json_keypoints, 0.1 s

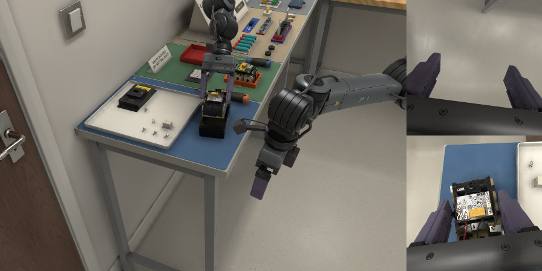R 398 -194 109, 46 45 -77, 69 -72 0, 68. L 500 146 109, 5 -14 -99, -89 -46 2, 94. Base. Camera 954 566 742, -43 -64 -64, -82 57 -1
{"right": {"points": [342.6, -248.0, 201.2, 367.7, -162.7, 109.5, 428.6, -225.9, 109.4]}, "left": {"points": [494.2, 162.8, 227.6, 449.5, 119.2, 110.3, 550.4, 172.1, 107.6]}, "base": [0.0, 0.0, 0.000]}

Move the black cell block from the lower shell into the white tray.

{"right": {"points": [347.0, -251.7, 203.9, 375.6, -169.9, 112.3, 429.7, -225.8, 112.2]}, "left": {"points": [494.4, 162.7, 227.7, 449.8, 119.1, 110.4, 550.7, 172.1, 107.7]}, "base": [0.0, 0.1, 0.000]}
